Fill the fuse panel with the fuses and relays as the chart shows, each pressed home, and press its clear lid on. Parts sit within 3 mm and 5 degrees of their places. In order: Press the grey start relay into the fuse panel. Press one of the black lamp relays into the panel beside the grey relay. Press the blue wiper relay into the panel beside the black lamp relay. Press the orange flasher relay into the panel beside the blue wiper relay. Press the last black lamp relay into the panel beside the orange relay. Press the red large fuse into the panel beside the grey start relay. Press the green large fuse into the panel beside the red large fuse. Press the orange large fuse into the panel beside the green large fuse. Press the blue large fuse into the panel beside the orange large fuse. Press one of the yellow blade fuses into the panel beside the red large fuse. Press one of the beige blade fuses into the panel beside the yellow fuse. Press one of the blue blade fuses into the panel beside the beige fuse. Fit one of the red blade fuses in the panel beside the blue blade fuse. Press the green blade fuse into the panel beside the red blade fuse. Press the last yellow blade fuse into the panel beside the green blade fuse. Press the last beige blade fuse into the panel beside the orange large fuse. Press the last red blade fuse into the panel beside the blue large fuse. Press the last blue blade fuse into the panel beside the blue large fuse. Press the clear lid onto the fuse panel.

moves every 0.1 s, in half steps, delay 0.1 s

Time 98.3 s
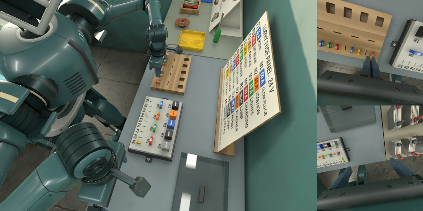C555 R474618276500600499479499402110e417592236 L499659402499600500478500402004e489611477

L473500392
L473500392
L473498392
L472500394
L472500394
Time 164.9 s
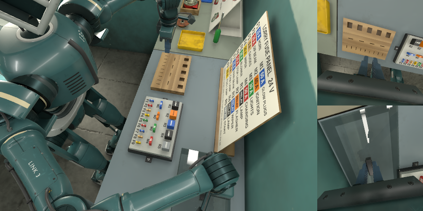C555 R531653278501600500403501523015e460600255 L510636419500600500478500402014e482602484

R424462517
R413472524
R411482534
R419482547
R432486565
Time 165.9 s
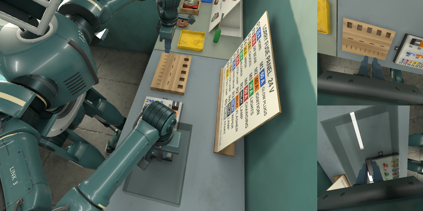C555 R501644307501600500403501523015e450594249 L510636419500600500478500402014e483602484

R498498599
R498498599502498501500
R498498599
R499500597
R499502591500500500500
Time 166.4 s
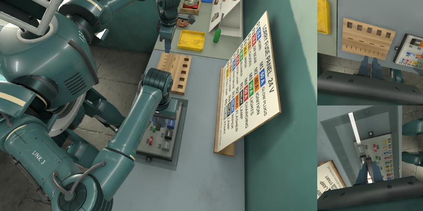C555 R500644333500600500402500522015e466593263 L510636419500600500478500402014e483603484

R499508580
R499520551e524502539
R499530521e510508514
R501532503
R501528498
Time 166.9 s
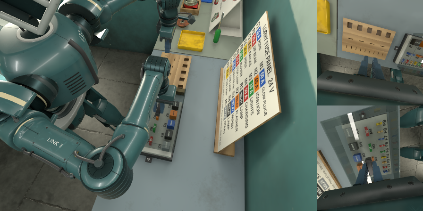C555 R499649347500600500402500522015e475593276 L510636419500600500478500402014e483602484

R500516500
hold
hold
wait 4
R497504497
R494510494
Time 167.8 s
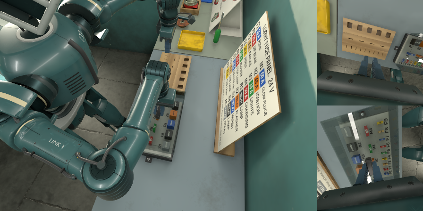C555 R500652347500600500402500522015e475595276 L510636419500600500478500402014e483602484

R492512493500502500500
R492512493
R495510496
R499508497
R500506500
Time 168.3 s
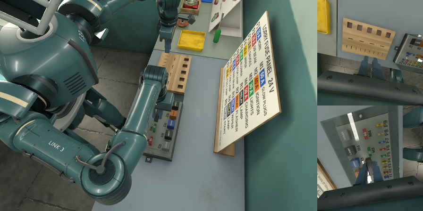C555 R498655346500600500403500523015e475597274 L510636419500600500478500402014e483602484

R500508500
R500510500
R500514500
R500514500
R500514500
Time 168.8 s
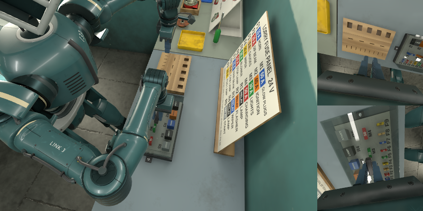C555 R498659346500600500403500523015e475598274 L510636419500600500478500402014e483602484

R500508500
hold
hold
R500516500
R501526498
R501536498
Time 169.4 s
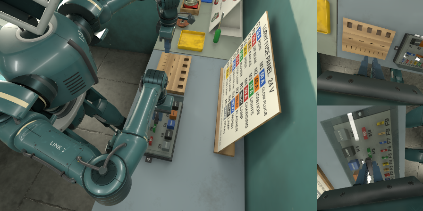C555 R498659346501600500403501523015e475599274 L510636419500600500478500402014e483602484

R501544498
R501544498
hold
hold
hold
R501518498
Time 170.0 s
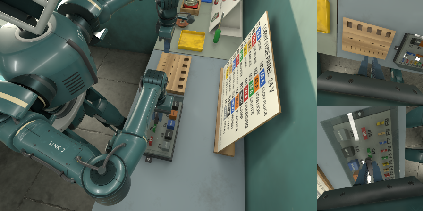C555 R498659346501600500403501523015e475599274 L510636419500600500478500402014e482602484

R501498498
R501494498
R500492500
hold
hold
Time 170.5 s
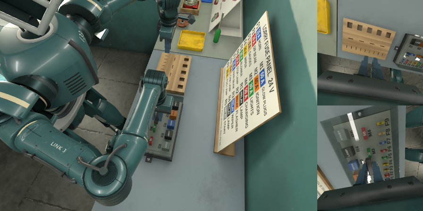C555 R498659346501600500403501523015e475599274 L510636419500600500478500402014e483603484

hold
R501494498
R501498498500500500525
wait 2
R500502500
hold
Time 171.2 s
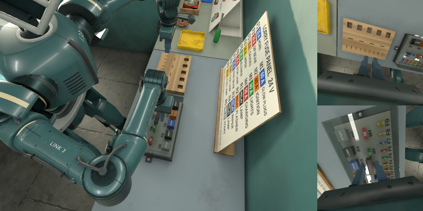C555 R498659345501600500403501523033e475599274 L510636419500600500478500402014e483602484

hold
R498500499
R498486499
R500470500500500500540
R498450499
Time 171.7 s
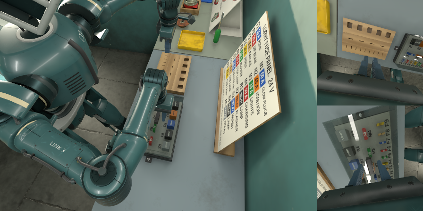C555 R498657345501600500403501523040e475599274 L510636419500600500478500402014e483602484

R491438495
R477434481
R462434469
R451436459
R446442455e459466455
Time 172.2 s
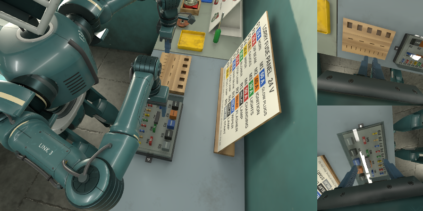C555 R492641341501600500403501523080e471591270 L510636419500600500478500402014e483602484

R445446457499500502500e456468457
R448450460
R460460469
R474472478
R487488489
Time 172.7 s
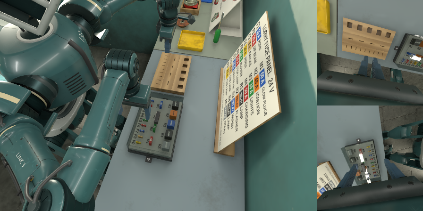C555 R480628330501600500403501523080e461584259 L510636419500600500478500402014e483603484

hold
R500500500
hold
hold
hold
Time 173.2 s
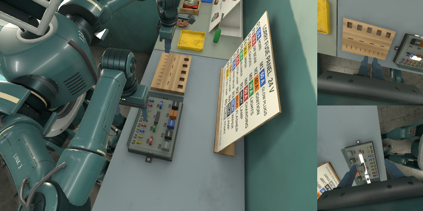C555 R479627330500600500403500523080e459583258 L510636419500600500478500402014e483603484

hold
hold
hold
hold
hold
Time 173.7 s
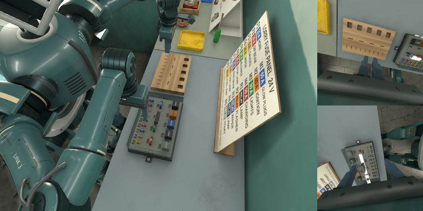C555 R479627330500600500403500523080e459583258 L510636419500600500478500402014e483603484

done
